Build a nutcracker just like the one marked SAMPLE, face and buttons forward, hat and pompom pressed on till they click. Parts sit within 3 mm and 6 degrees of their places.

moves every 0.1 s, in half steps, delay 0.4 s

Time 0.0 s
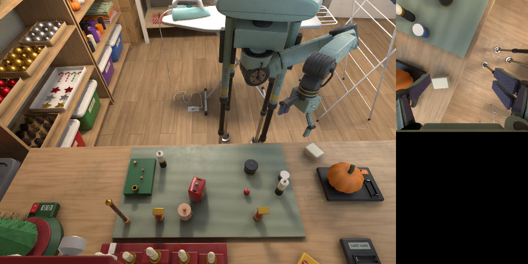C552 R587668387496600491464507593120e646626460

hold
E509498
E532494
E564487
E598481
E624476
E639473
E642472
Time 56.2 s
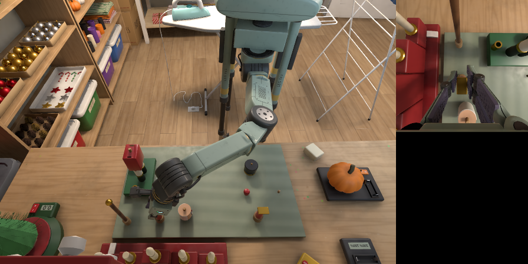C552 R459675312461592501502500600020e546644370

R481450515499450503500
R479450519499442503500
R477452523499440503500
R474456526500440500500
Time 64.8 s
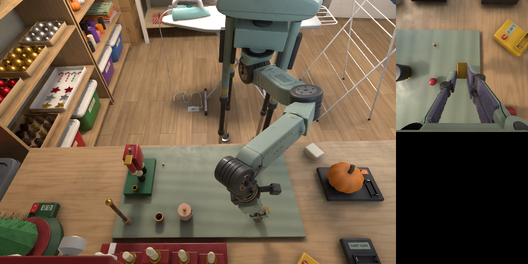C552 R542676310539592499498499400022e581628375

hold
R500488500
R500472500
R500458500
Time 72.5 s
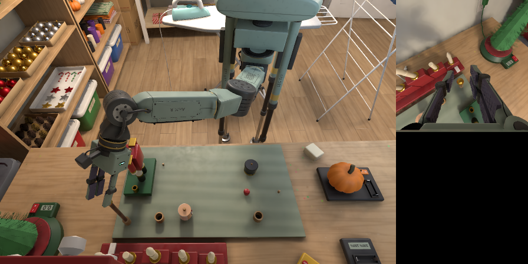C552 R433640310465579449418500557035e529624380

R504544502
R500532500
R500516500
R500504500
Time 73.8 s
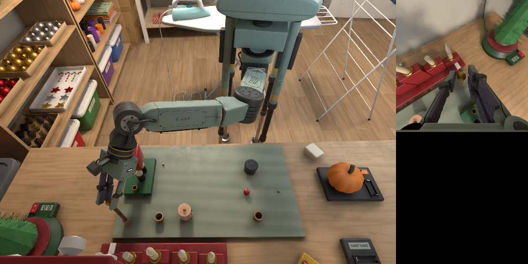C552 R434650311465579449418500557018e535629377

hold
hold
R500484500
R500468500
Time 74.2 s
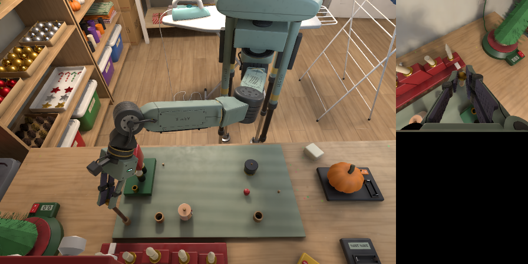C552 R434650311465579449418500557015e535629377

R499454503
R501448509
R509444532
R517448558500498500500
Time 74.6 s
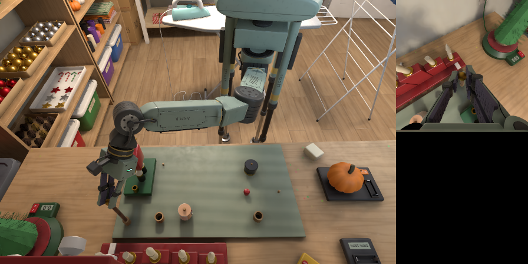C552 R434648311465579449418500557015e534627377

R522470588502496499500e543486493
R520496604503496501500e542508484
R514512584
R507518555502498499500
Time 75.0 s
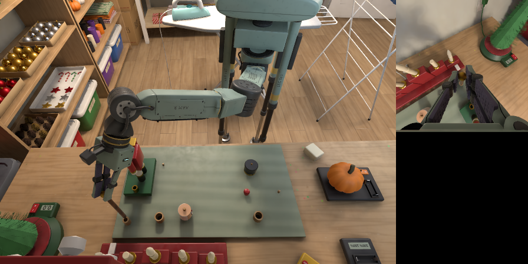C552 R435638314465579449418500557015e534623379

R502514532
R500510514
R501504504
hold
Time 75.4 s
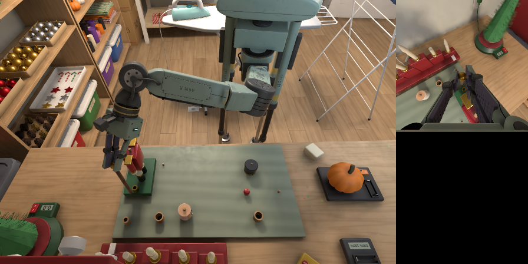C552 R439635334465578448416499555015e543622377

hold
hold
hold
hold
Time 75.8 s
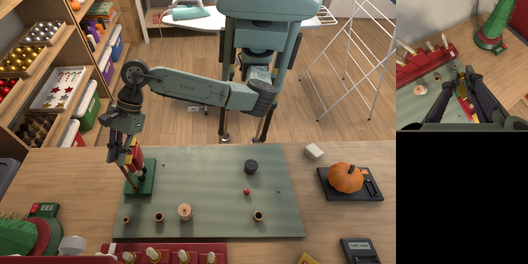C552 R439637337466579449416499555015e544622377

hold
R500502500
hold
R501504502
R501508502
R500510500
R499510498
R500510500
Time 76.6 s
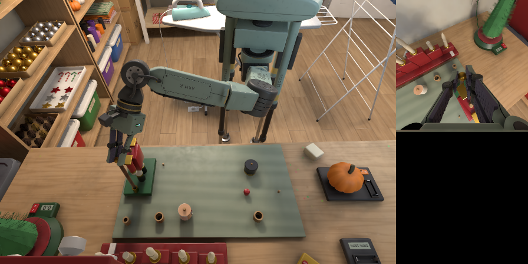C552 R439637337466579449416499555015e544622377

R500510500
R500510500
R500510500
R500512500
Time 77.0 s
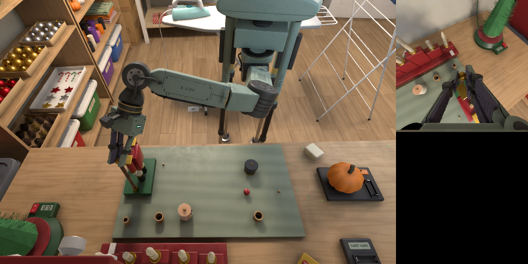C552 R439639337466579449416499555015e544623376

R500512500
R500510500
R500510500
R500508500
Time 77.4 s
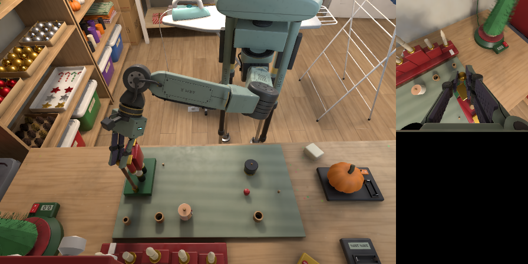C552 R439641337466579449416499555015e545624376

hold
hold
R500502500500500500511
hold
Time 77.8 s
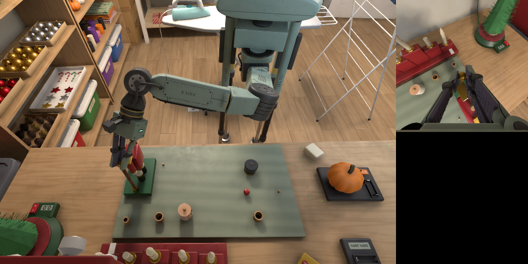C552 R439644337466579449416499555015e545625375

hold
hold
hold
hold
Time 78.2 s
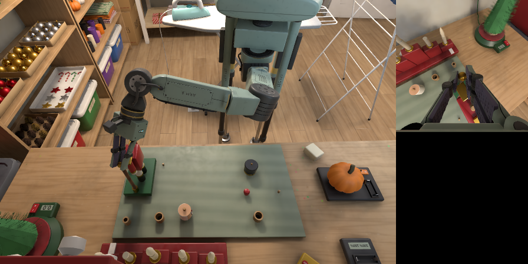C552 R439644337466579448416499555017e545625375

hold
hold
hold
hold
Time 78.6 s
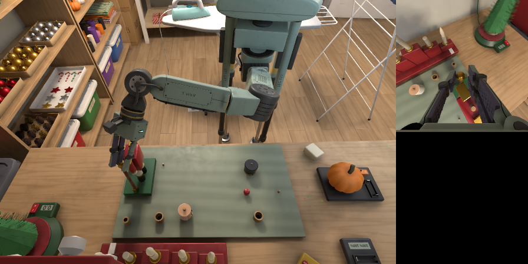C552 R439644337466579449416499555026e545625375

R500484500
R503466501
R513450501502498499500
R529444500503496498500
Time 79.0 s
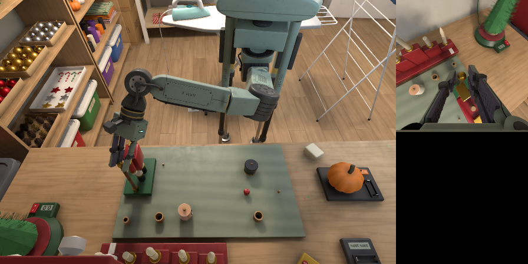C552 R439644337466579449416499555026e545625375

R560462496503494498500
R592486494505492497512
R613512493507492496500
R618530494508492495500e600522489
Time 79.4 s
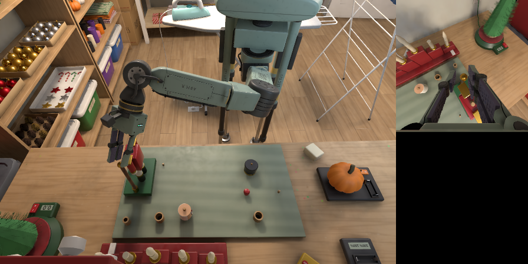C552 R441636337467579449416499554026e545622377

R624544492508490495500e604532491
R621550495508490495500
R618556494508490495500
R617560495509490496500
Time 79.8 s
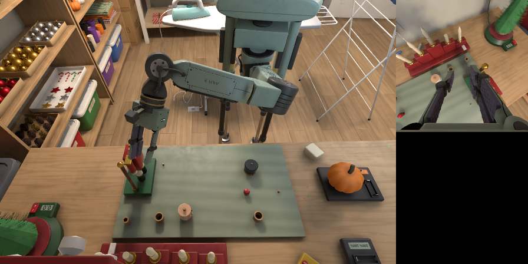C552 R464635336472582450413500549038e564622375

R617564495509490496500
R617566495508490495500
R614568495508490495500
R609568495509490496500e582554530
